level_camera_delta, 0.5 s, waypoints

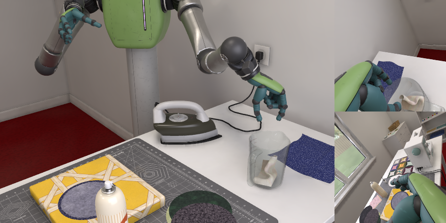R -285 210 1159, 71 35 -61, -67 7 -74, 96, tips 15 -12 123, 21 106 124, 4 106 125, -13 107 122, -28 104 102. L 278 437 908, 0 100 -7, -100 0 1, 25, tips 15 -19 124, 15 -75 125, 6 -43 74, -10 -40 66, -22 -39 59. Camera 661, -2 41 91, 100 4 0

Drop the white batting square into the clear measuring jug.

R500500500 L477454527464500500499t500500500i500500500m500500500r500500499l501500499
